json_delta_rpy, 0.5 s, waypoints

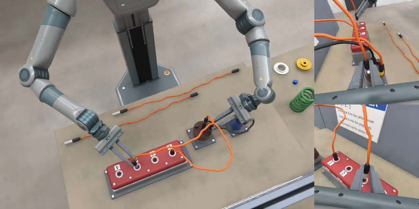R 761 -267 225, 71 41 -57, 50 -86 0, 17. L 733 134 197, 0 -82 -57, -100 0 1, 17. Base. Camera 1050 -188 1260, -43 10 -90, 35 93 -7

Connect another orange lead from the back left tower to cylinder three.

{"right": {"position": {"x": -1.5, "y": 1.4, "z": -35.3}, "rotation": {"roll": 0.0, "pitch": 0.2, "yaw": 0.1}, "grip": 0.00}, "left": {"position": {"x": -1.8, "y": -0.2, "z": -21.0}, "rotation": {"roll": 0.0, "pitch": 0.1, "yaw": -0.1}, "grip": 0.00}, "base": {"forward": 0.2, "left": 0.7, "turn_left": 0.0}}
